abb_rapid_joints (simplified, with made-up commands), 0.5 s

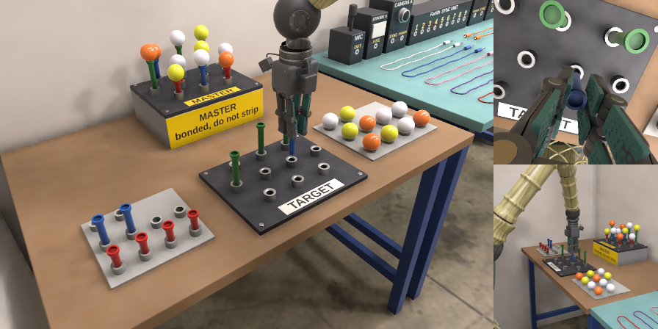R joints 147 17 21 116 -38 -43 57, 655 -153 110, 1 0 -100, -29 -96 0, 17. Torso joints 508. Camera 257 476 514, 54 -63 -56, -78 -63 -4
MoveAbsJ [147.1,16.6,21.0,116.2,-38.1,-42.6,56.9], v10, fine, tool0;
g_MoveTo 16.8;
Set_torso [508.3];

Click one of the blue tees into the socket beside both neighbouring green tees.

MoveAbsJ [144.6,15.1,19.8,116.5,-38.9,-38.9,57.5], v80, fine, tool0;
g_MoveTo 0.0;
